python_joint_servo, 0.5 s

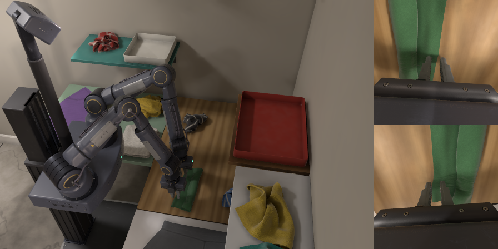R joints -53 82 -45 97 -121 -31 75, 448 -17 774, 7 -1 -100, 100 -6 7, 17. L joints 0 63 8 101 -67 30 -27, 461 110 775, 7 0 -100, -100 6 -7, 17. Torso joints 568. Base. Camera 681 -927 2154, -13 70 -70, 99 16 -2
right.servo_j([-0.931, 1.436, -0.780, 1.690, -2.107, -0.536, 1.315])
right.gripper.move(0.017)
left.servo_j([-0.007, 1.100, 0.135, 1.771, -1.168, 0.516, -0.474])
left.gripper.move(0.017)
torso.move(0.568)
base.move(0.000, 0.000, 0.000)

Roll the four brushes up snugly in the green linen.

right.servo_j([-0.912, 1.459, -0.767, 1.670, -2.098, -0.532, 1.310])
left.servo_j([-0.003, 1.132, 0.128, 1.748, -1.170, 0.512, -0.478])
